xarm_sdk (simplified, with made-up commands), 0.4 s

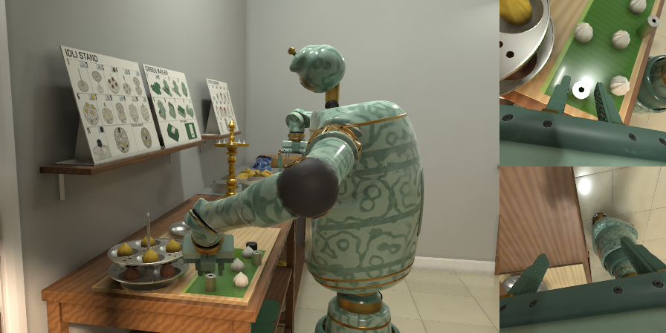R 241 -510 193, 0 17 -99, -100 -7 -2, 110. L 362 259 62, 15 -63 -76, -97 -24 0, 37. Base. Camera 73 1203 448, 20 -97 -14, -98 -20 1
right.set_servo_cartesian([240.5, -509.8, 193.1, -179.1, 9.6, -85.7])
right.set_gripper_position(849)
left.set_servo_cartesian([362.4, 259.4, 62.4, 179.8, -40.4, -76.0])
left.set_gripper_position(288)
base.move(0.0, 0.0, 0.0)

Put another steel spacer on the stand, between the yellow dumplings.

right.set_servo_cartesian([240.6, -510.0, 193.1, -179.1, 9.6, -85.7])
left.set_servo_cartesian([362.2, 258.8, 40.3, 179.6, -40.5, -75.9])
left.set_gripper_position(0)
